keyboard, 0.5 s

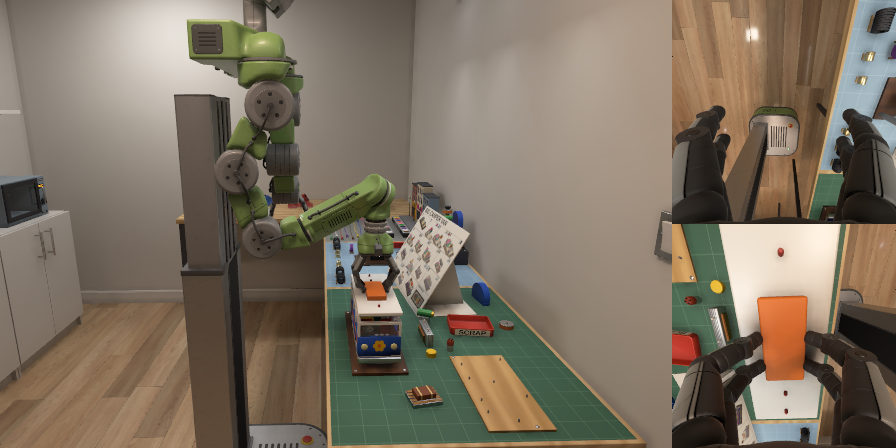R 103 443 1118, 0 100 -1, -100 0 -3, 43, tips 19 -29 146, 18 30 146, -18 30 146, -18 -29 146. L -195 402 1815, 0 100 -1, 100 0 5, 126, tips 18 74 147, 18 -74 147, -18 -74 147, -18 74 147. Base. Camera 1407, 0 24 97, 100 0 0

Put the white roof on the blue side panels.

R> f14 x15 L> d1
